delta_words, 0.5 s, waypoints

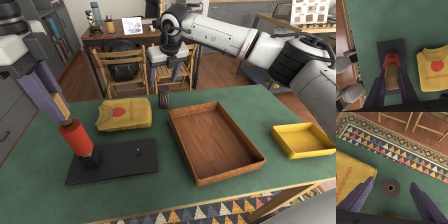R -22 338 547, -15 93 35, 91 0 41, 86. L -246 234 252, 0 100 0, -18 0 98, 25. Base. Head -22 43. Camera 471, 0 69 73, 100 0 0

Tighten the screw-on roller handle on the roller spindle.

R right 0 L right 0 cw 54 close 25 B500500500
